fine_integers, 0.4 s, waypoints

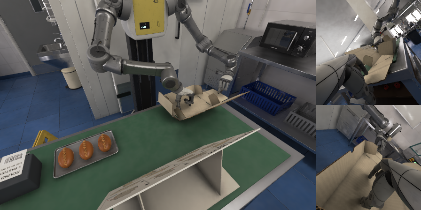R 595 -21 886, 10 1 -99, 0 100 1, 39, tips 13 14 134, 16 90 135, 7 47 78, -11 44 69. L 583 269 872, 32 -52 -79, -41 67 -61, 22, tips 15 -24 122, 17 -78 123, 7 -47 80, -11 -43 71. Base. Camera 1112 -461 1420, -70 36 -62, 47 88 -2
59534,-2128,88610,60,30371,83,3873,1258,1371,13352,1630,9000,13488,697,4728,7841,-1068,4384,6942,58339,26923,87210,-7641,27117,-9280,2233,1529,-2370,12201,1722,-7757,12318,671,-4689,8034,-1086,-4349,7107,0,0,0

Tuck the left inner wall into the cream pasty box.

59544,-2455,87328,85,30431,-124,4654,1174,787,13382,1635,9328,13582,699,4732,7785,-1066,4391,6884,58223,24220,90382,-5924,28083,-9141,2194,1510,-2416,12210,1722,-7773,12323,669,-4702,7991,-1088,-4348,7117,1,4,2
